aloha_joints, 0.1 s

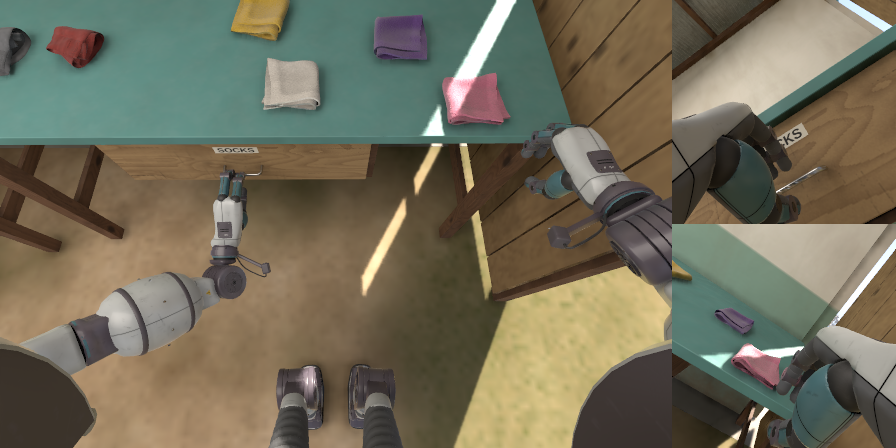R joints -18 50 14 142 10 -46 44, 479 -360 908, 40 0 -92, 92 0 40, 33, tips 21 31 153, 30 85 154, 6 85 155. L joints 26 43 -64 86 -100 -72 141, 572 252 658, 93 0 -36, -36 0 -93, 32, tips 21 -32 153, 30 -84 154, 6 -84 154. Torso joints 491. Base. Head 0 69. Camera 164 0 1431, 36 0 -93, 0 -100 0
[0.460, 0.752, -1.110, 1.502, -1.739, -1.255, 2.454, 0.27, 0.021, -0.032, 0.153, 0.030, -0.084, 0.154, 0.006, -0.084, 0.154, -0.311, 0.871, 0.252, 2.479, 0.173, -0.806, 0.767, 0.28, 0.021, 0.031, 0.153, 0.030, 0.085, 0.154, 0.006, 0.085, 0.155, 0.491, 0.000, 0.000, 0.000, 0.001, 1.201]

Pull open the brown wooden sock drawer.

[0.470, 0.747, -1.111, 1.492, -1.736, -1.250, 2.458, 0.27, 0.022, -0.031, 0.153, 0.030, -0.085, 0.155, 0.006, -0.083, 0.154, -0.311, 0.871, 0.253, 2.480, 0.174, -0.805, 0.767, 0.28, 0.021, 0.031, 0.153, 0.030, 0.085, 0.154, 0.006, 0.085, 0.155, 0.491, 0.000, 0.000, 0.000, 0.000, 1.199]
